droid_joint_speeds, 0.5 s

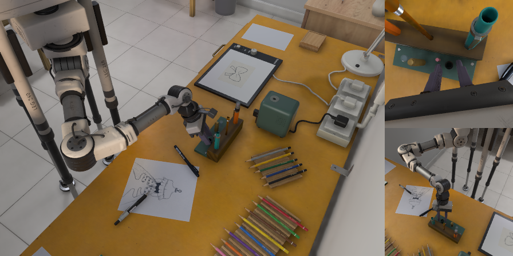R joints 29 84 -93 125 61 -75 -123, 642 288 890, 34 31 -89, 67 -74 -1, 31. Torso joints 647. Base. Camera 1197 -262 1825, -50 43 -75, 64 77 1

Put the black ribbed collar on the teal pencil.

[0.00, -0.02, -0.04, -0.01, -0.04, 0.02, 0.00, 0.94, 0.000, 0.000, 0.000, 0.000]
